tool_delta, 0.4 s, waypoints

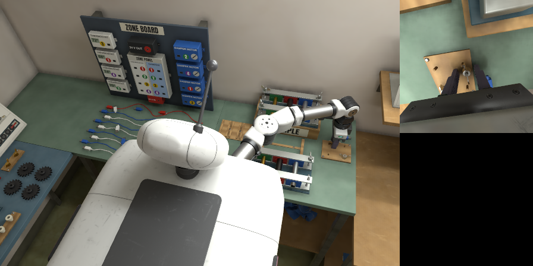R 499 1163 883, -1 100 0, 23 0 97, 35. Base. Camera 2034, -6 76 64, 100 8 0

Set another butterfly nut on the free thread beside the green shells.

R500500500500500500465 B500500500
